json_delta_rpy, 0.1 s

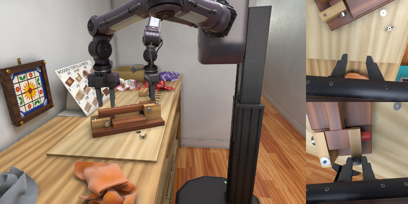R 369 47 951, 0 0 -100, 47 -88 0, 19. L 496 338 1009, 0 0 -100, -100 3 0, 40. Base. Camera 176 1091 1279, 17 -93 -32, -99 -16 -4

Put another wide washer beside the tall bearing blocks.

{"right": {"position": {"x": -0.7, "y": -0.2, "z": -2.6}, "grip": 0.00}}
